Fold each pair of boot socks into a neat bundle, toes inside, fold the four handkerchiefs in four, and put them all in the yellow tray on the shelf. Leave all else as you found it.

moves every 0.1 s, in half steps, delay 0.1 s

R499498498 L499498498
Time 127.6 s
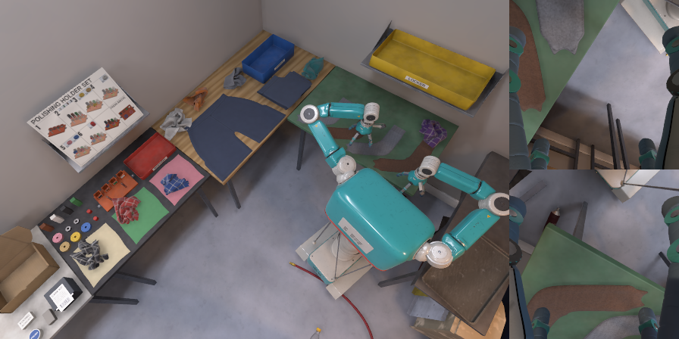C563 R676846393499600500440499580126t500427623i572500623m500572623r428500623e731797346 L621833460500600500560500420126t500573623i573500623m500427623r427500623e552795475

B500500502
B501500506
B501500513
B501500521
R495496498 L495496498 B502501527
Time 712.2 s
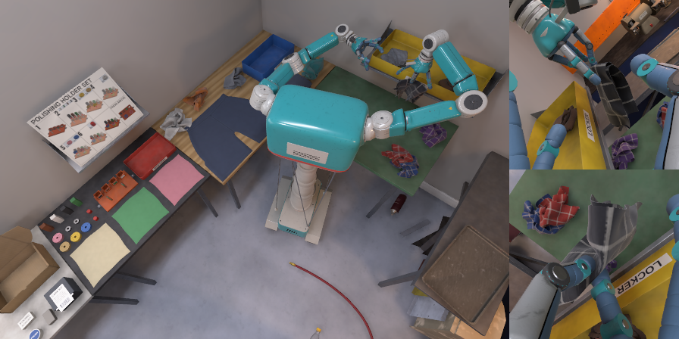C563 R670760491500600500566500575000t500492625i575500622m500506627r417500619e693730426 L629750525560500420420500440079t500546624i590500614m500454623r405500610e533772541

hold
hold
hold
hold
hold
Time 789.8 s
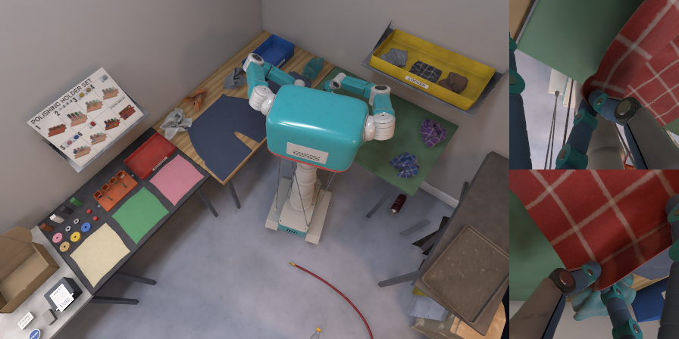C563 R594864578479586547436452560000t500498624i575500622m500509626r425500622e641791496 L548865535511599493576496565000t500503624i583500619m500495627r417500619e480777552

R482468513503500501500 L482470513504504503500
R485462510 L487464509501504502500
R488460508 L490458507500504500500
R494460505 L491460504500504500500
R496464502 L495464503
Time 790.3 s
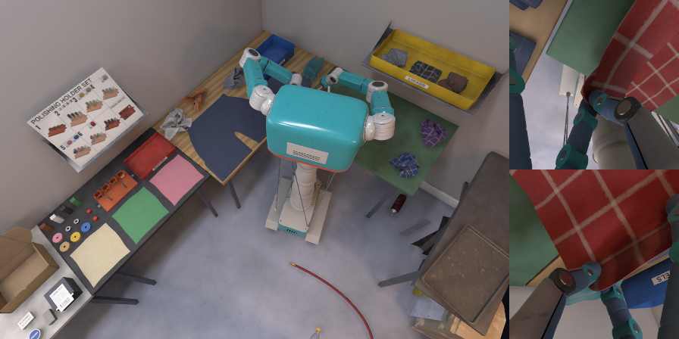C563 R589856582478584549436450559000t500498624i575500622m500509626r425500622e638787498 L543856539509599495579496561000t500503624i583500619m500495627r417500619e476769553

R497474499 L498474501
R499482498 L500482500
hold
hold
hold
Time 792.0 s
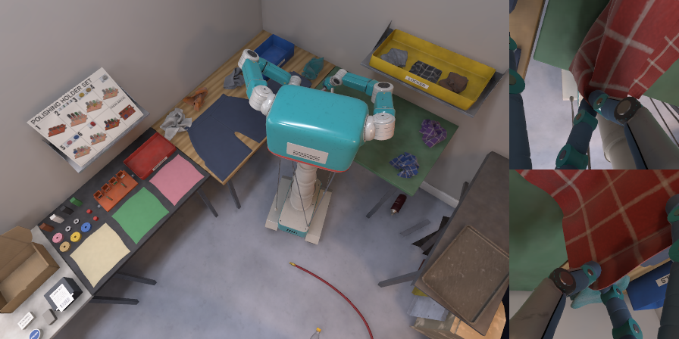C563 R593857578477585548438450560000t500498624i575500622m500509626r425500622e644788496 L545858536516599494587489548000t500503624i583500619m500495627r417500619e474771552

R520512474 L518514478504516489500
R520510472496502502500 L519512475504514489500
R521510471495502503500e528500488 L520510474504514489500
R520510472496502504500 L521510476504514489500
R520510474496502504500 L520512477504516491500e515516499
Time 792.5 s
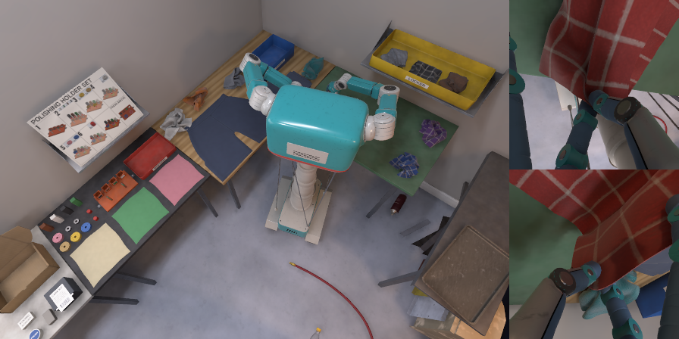C563 R599862571475586544441450564000t500498624i575500622m500509626r425500622e651790492 L551862529526596494591478534000t500503624i583500619m500495627r417500619e476777552

R520512474 L518514478504516491500e513516498
R519514475496502502500 L518514478504514491500e512520496
R519518475496502502500 L513516478504512491500
R517518476495502503500 L514518479504514491500
R520520477 L512520480506514490500
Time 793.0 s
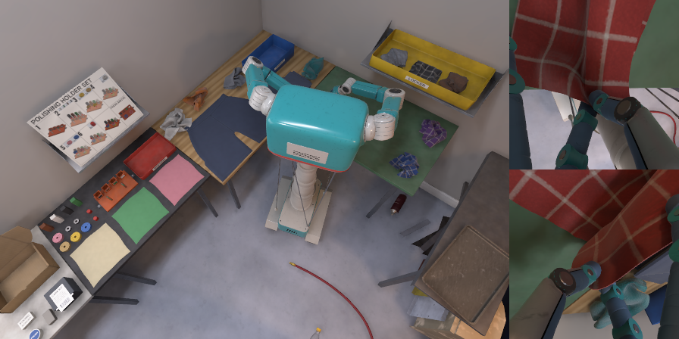C563 R605867564474587542443451566000t500498624i575500622m500509626r425500622e658792488 L556867524533594494593469520000t500503624i583500619m500495627r417500619e479782551

R516520478496502502500 L512520480506514490500
R516520478496502500500 L512518480505514493500
R516520478496500500500 L513520482505514493500
R516522478496500502500 L513522482505514493500
R516522478496502502500 L512522480505514493500
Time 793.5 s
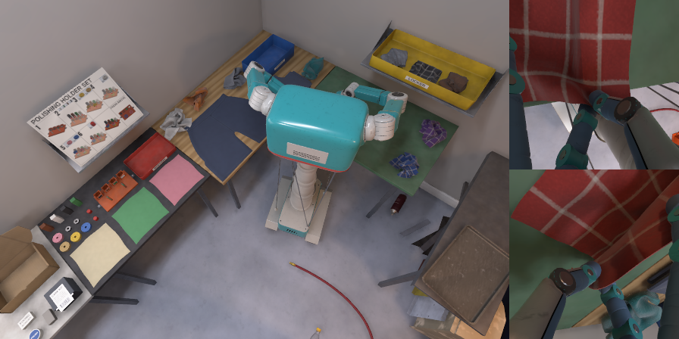C563 R609873559473588539445453569000t500498624i575500622m500509626r425500622e661794485 L560873519539592494592461506000t500503624i583500619m500495627r417500619e481789549

R517522480496502502500 L512522480507514492500
R515522481496502502500 L512522483507514492500
R513522482 L511520486505514493500
R510518484 L509518487505514493500
R507514487 L507514487504510496500e512510496
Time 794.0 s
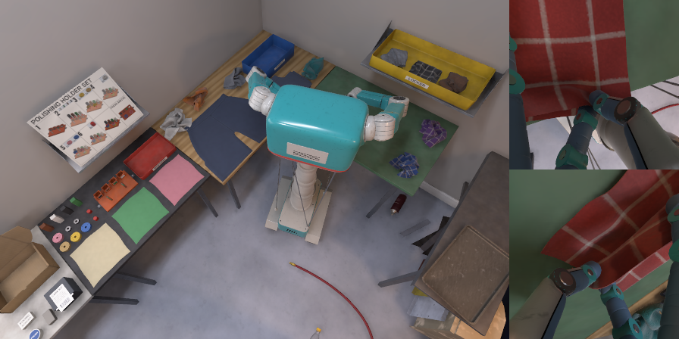C563 R613880554473589537446454571000t500498624i575500622m500509626r425500622e663798481 L563879515545589494589455492000t500503624i583500619m500495627r417500619e483796546

R504510489 L504508491503506496500
R504504494 L503502496504504498500
L501500497
L501498497500502500500
hold
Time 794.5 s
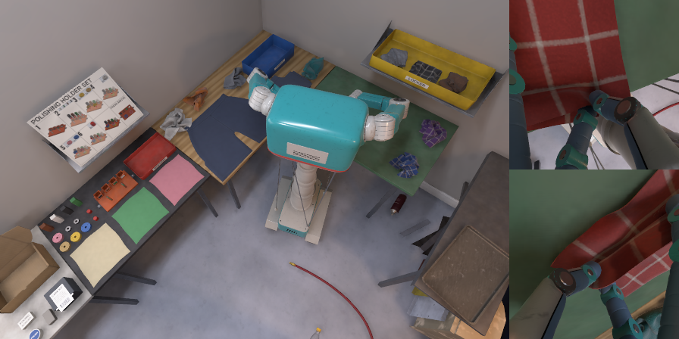C563 R614882552473589537446454571000t500498624i575500622m500509626r425500622e664799479 L564881514546588494587453487000t500503624i583500619m500495627r417500619e484798545

hold
Rt500514492i501500500m500476485 Lm500524486r497500498
Rt500507495i506500497m500484489r494500497 Lt500494495i504500497m500515492r496500497
R499498498t500493499i514500492m500499495r486500492 Lt500509499i507500495m500496497r491500493
Rt500483500i514500491m500509497 Lt500517500i512500491m500482497
Rt500482500i511500493m500511498r486500490 Lt500519499m500483495r487500489
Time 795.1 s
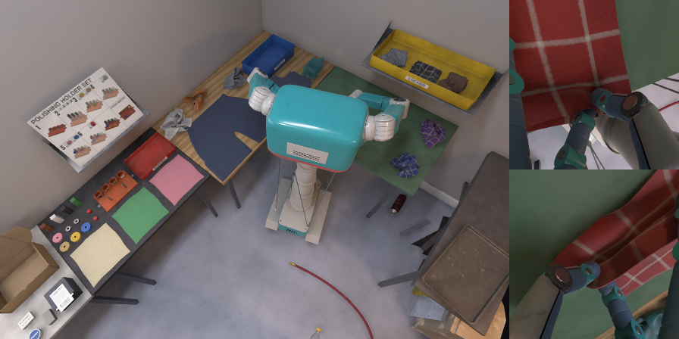C563 R614882552473589537446454571000t500495623i584500618m500509623r416500618e664799479 L564881514546588493587453487000t500508623i586500617m500495627r415500617e485797545

Rt500487500i510500492m500511500r489500492 Li507500494m500481497
Rt500495500 Lt500506499i503500497m500489499
Rt500499500 Lt500501500i503500497m500495500
Ri502500498m500501501 Lm500498501r497500497
Ri502500498 Lr497500497
Ri502500498
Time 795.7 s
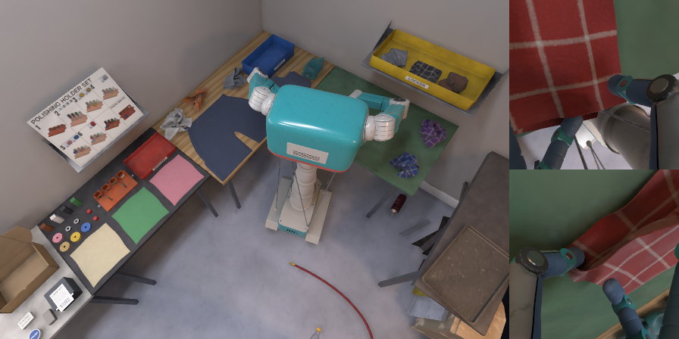C563 R614882552473589537446454571027t500480623i592500612m500520623r403500608e664799479 L564881514546588493587453487034t500524623i596500608m500477623r407500612e485797545

Ri502500498
Ri502500498
Ri502500498
R501494497 L503494496
R504492496 L506492495
R505492493i504500497 L512492492
R508490489 L517492489
R510488484 L522490487
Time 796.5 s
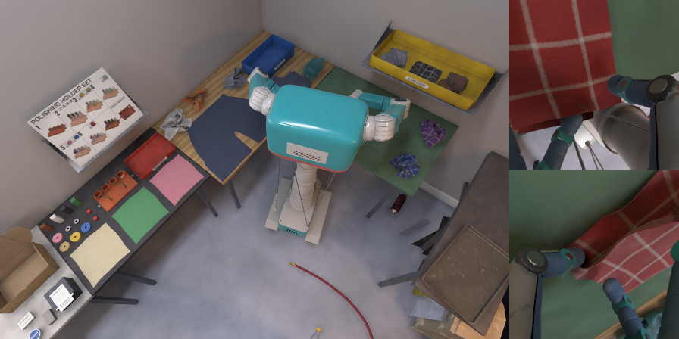C563 R615881551473589537446454571027t500480623i590500614m500520624r403500608e665799479 L565881513546588493587453487034t500524623i596500608m500476623r407500612e486797545

R514486479i503500497 L523488484
R516484478i503500497 L523488484
R513480482498500501500i503500497 L518486487
R507478487e516482496 L512484492
R502478490 L504482496
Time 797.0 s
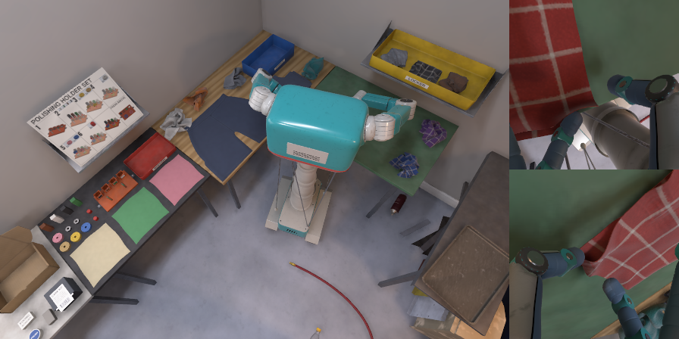C563 R619878547473589536446454571027t500480623i593500612m500520624r403500608e671796475 L571878509546588493587453487034t500524623i596500608m500476623r407500612e491799545

R496478491 L501480497
R496476491 L499476498
R494474492 L497474499
R491472491 L496472500e498480510
R491472491 L495470498e498480510
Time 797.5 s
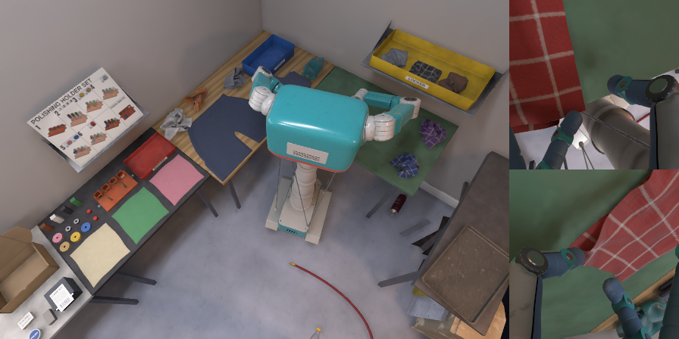C563 R618873545472589536446455571027t500480623i593500611m500520624r403500608e674793475 L572873509546588493587453487034t500524623i596500608m500476623r407500612e491796546

R492470488 L495468498500498500500e497480508
R492472488 L495468498
R491474491 L495470498
R491478491 L496474500
R495484494 L497480499
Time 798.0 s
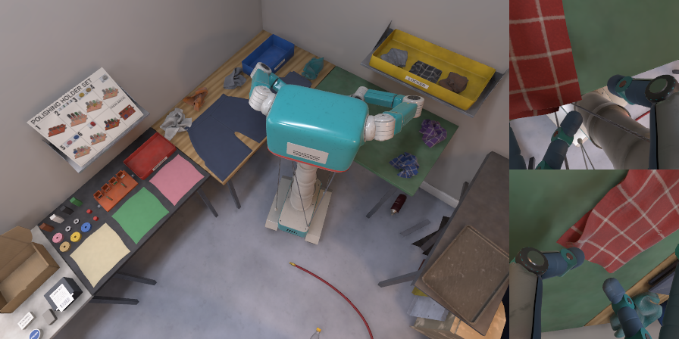C563 R616865543472589536446454571027t500480623i593500611m500520624r403500608e676789474 L570865509546588493587453487034t500524623i596500608m500476623r407500612e490791548

R497490495 L497488499
R498494496
hold
L499498498
hold
Rt500497500m500503500 Lt500501500m500499500
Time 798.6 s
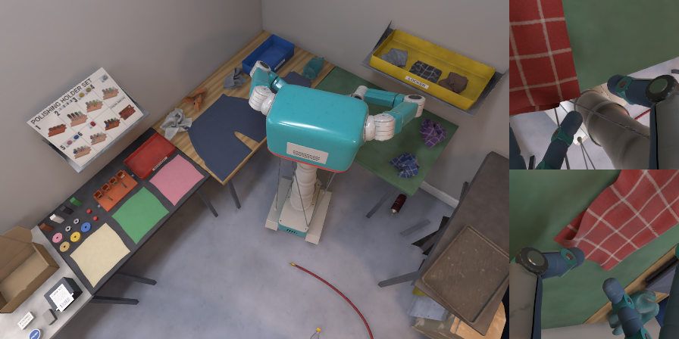C563 R615863542473589536446455571027t500480623i593500611m500520624r403500608e677789474 L570863509546588493587453487034t500524623i596500608m500476623r407500612e489789549

R499496498500502500500 L496494500502502499500
R496496497497506499500t500498500 L492492502503504496500
R494496496496512500500 L485486505504508494500
R490494498496516500500 L478482509507512492500
R487494497494522501500 L471476514511516490500
R486494498491526500500 L468472516512518489500
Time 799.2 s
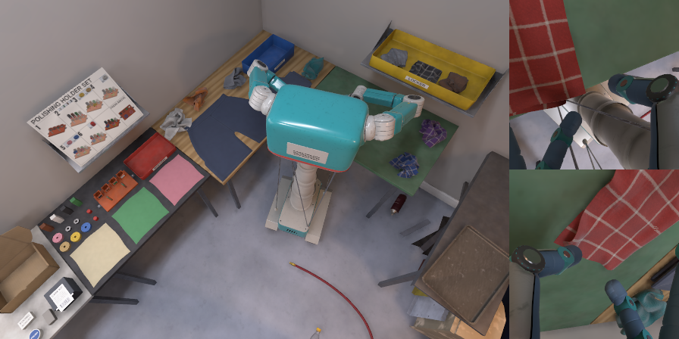C563 R614863542475590536451456575032t500477623i593500611m500523624r403500608e676789474 L567861510549587493585451482036t500525623i596500608m500475623r407500612e485787550

R484494499489530501500 L466470517513520487500
R482494500489530501500 L466472517513522487500
R481496498491530500500 L467472519513522487500e437478491
R481496498491530500500e479506517 L470472520515520486500e432486485
R479496497489530501500 L470474520514522484500e436486481
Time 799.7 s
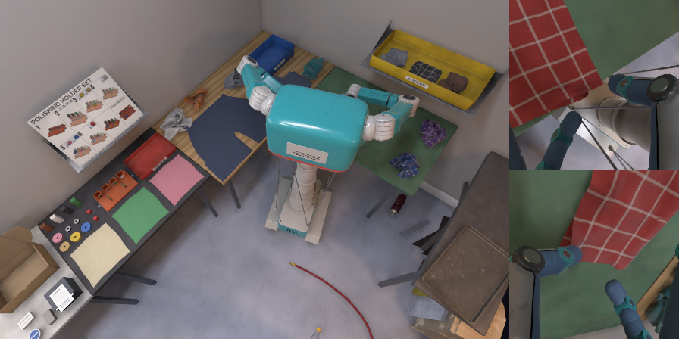C563 R610862541484593533475464590032t500477623i593500611m500523624r403500608e671793477 L558853515559581494573444459036t500525623i596500608m500475623r407500612e470779550

R479496499489530501500 L471476519514522484500e442480482
R478498500492528502500 L474476520515522486500e448480481
R476500501492528502500 L476476519515524486500e453478481
R474500502491528500500 L476478519514524484500e459470485
R471500501489528501500 L474480520514524484500e463470485
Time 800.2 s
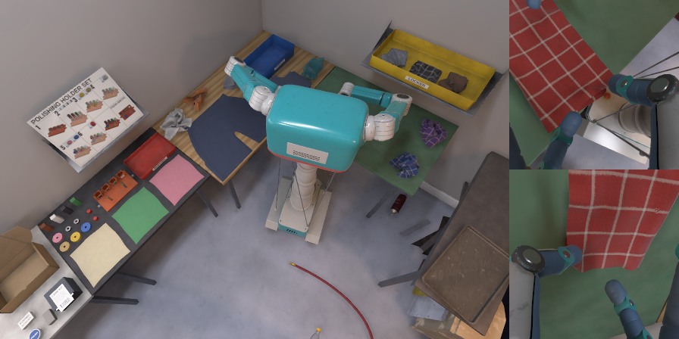C563 R604862541491596528501472596032t500477623i593500611m500523624r403500608e664795482 L552847521568573492554443438036t500525623i596500608m500475623r407500612e455774545

R472502503491528500500 L476478519515524486500e471468488
R472502503491528500500 L476478519515524486500e478462491
R472502503491528500500 L478480518514524484500
R473502505492528502500 L479480517516524483500
R476504505492526502500 L481480516517524485500
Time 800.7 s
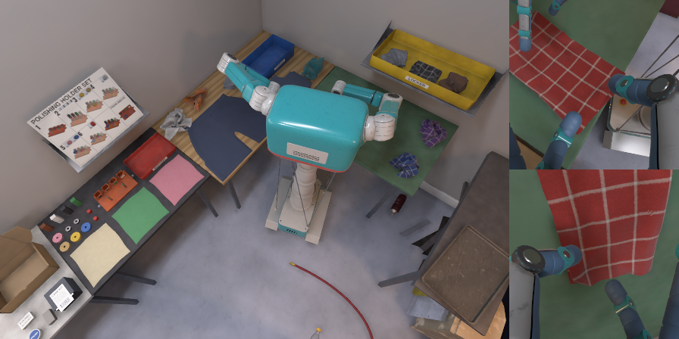C563 R597864542497598520527481594032t500477623i593500611m500523624r403500608e655798487 L545841526576563485530446421036t500525623i596500608m500475623r407500612e448764542

R477504503489526501500 L480482514515524486500
R479504502491526500500 L480482514515524486500e514462506
R479506504492526502500 L483482515514522484500e514468506
R479508504492524502500 L485484514514522484500
R479510504492524502500 L485484514515524486500
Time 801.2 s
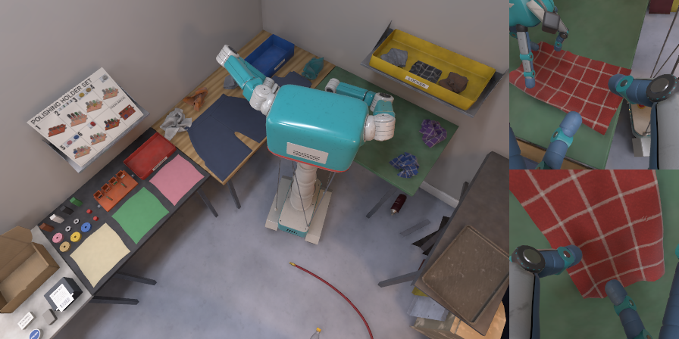C563 R591865543499599513547489587032t500477623i593500611m500523624r403500608e645800490 L541837530581555478506455411036t500525623i596500608m500475623r407500612e449754543

R480510505494524501500 L487484513515524486500
R482512505493524499500 L487486513515524486500
R482512505493522499500 L488486511515524486500
R482512505494522501500 L490486512514522484500
R486512503494520501500 L492488511512518487500
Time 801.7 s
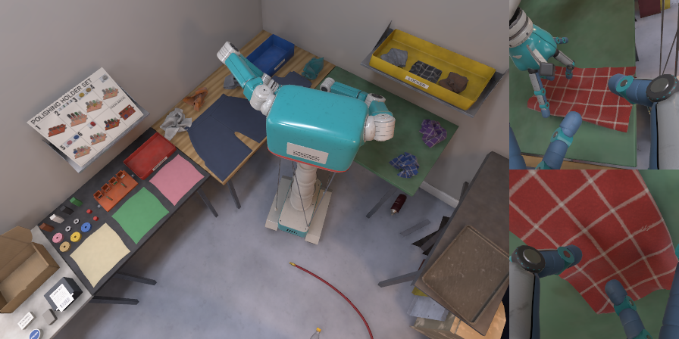C563 R586869544501600505568496574032t500477623i593500611m500523624r403500608e636802491 L537833534582546466478471407036t500525623i596500608m500475623r407500612e451750543

R489510501494516501500 L495490507509514491500
R494504501496510502500 L497492504507510492500
R496502500498506501500 L498494501504506496500
hold
hold
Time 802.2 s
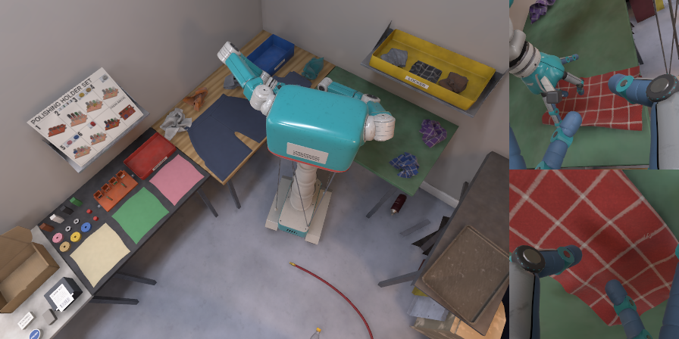C563 R583872545500600500577500564032t500477623i593500611m500523624r403500608e630803492 L536831536582542460465481408036t500525623i596500608m500475623r407500612e451751544

R500496500 L499498498500500500500
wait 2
R499502498
R498506496
R499514494
R499520494
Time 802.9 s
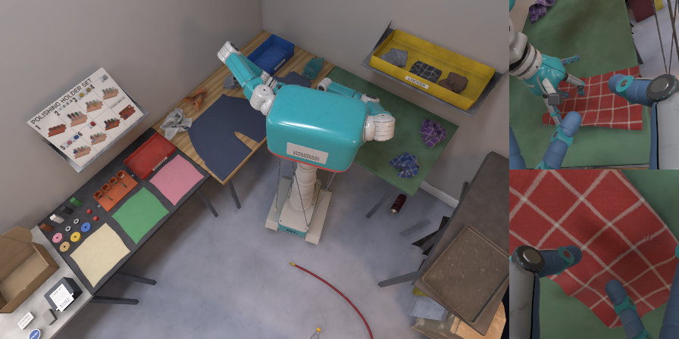C563 R583873545500600500577500564032t500477623i593500611m500523624r403500608e629804492 L536831536581542460465481408036t500525623i596500608m500475623r407500612e452750544

R499528494
R498532496
R500530496502500499500
R501524497
R499516498
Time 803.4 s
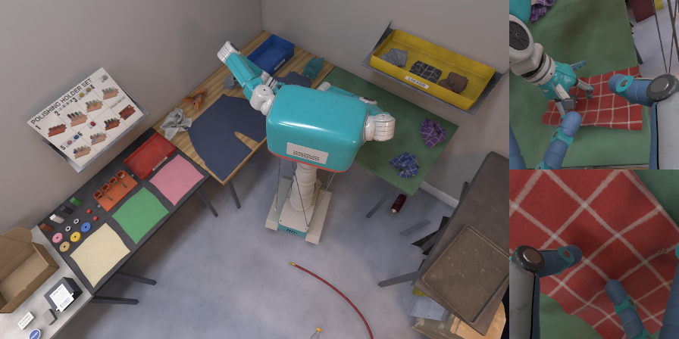C563 R583880544500600500577500564032t500477623i593500611m500523624r403500608e627807490 L536831536581542460465481408036t500525623i596500608m500475623r407500612e452750544

R499510498
hold
hold
hold
hold
R500500500
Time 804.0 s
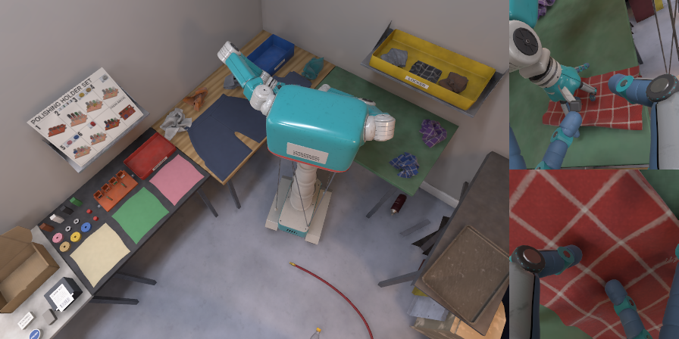C563 R583884544500600501577499564032t500477623i593500611m500523624r403500608e625808489 L536831536581542460465481408036t500525623i596500608m500475623r407500612e452750544

R500504500
R499504498
R499504498
R499504498
R499504498
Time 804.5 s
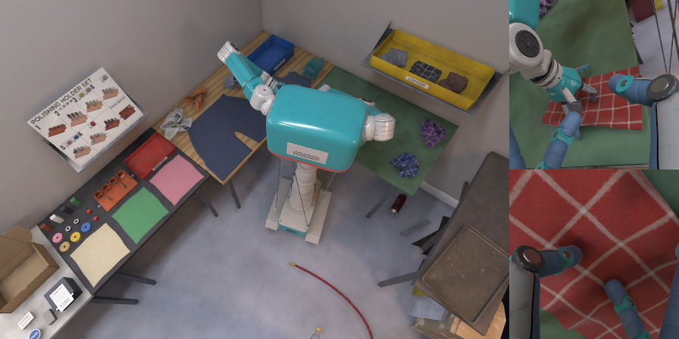C563 R583885544501600501577499564032t500478623i593500611m500523623r403500608e625808489 L536831536581542460465481408036t500525623i596500608m500475623r407500612e452750544

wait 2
Rt500499501
hold
Rt500498501
hold
Rt500504501m500495500 L500498500
hold
Rt500504500m500495500
Rt500505500m500495500
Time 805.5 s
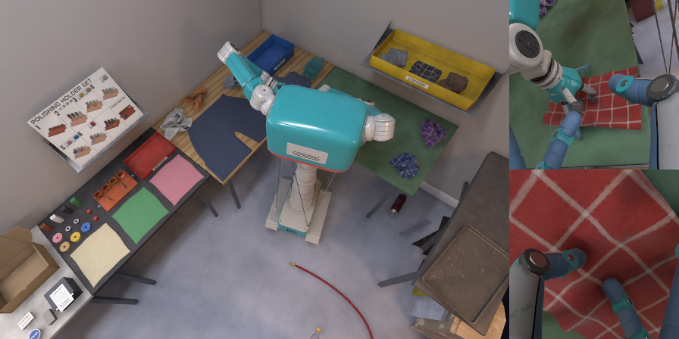C563 R583885544500600500577500564024t500482623i593500611m500519623r403500608e624808489 L536831536581542460465481408036t500525623i596500608m500475623r407500612e452750544

Rt500505500m500495500
Rm500495500
Rt500505500m500495500
Rt500505500m500495500
R501502497t500505500m500495500
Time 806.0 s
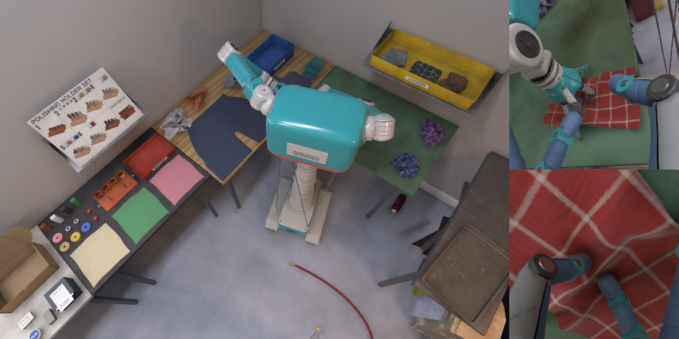C563 R583885544500600501577499564012t500489623i593500611m500514623r403500608e624808489 L536831536581542460465481408036t500525623i596500608m500475623r407500612e452750544

Rt500505500m500494500
R501504497t500505500m500494500
Rt500505500m500494500
Rt500505500m500499500
R501504497t500503498m500495497
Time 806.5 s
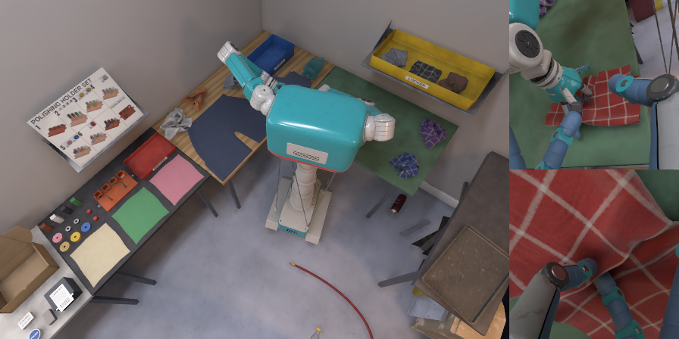C563 R583885544501600501577499564000t500495624i593500611m500508624r403500608e624808489 L536831536581542460465481408036t500525623i596500608m500475623r407500612e452750544

Rt500509494i501500499m500486492r502500502
Rt500513491i498500502m500478487r505500504
R501502497t500515491i496500504m500477486r507500505
Ri495500504r505500504
Ri495500504r505500504
R501504497i495500503r506500504
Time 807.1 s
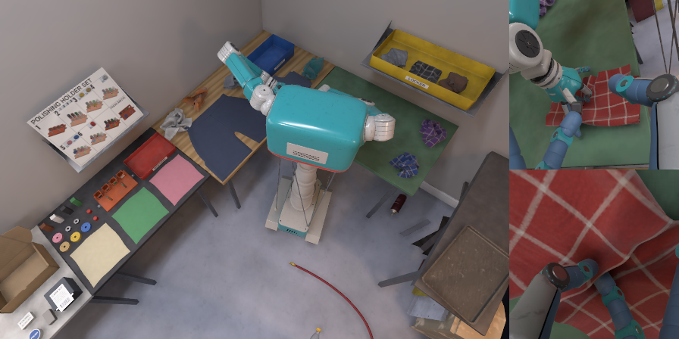C563 R583885544501600501577499564000t500495624i589500614m500508624r410500613e624808489 L536831536581542460465481408036t500525623i596500608m500475623r407500612e452750544

Ri497500502
Ri498500501r506500504
Ri496500502r506500503
Rr506500503
Ri496500502
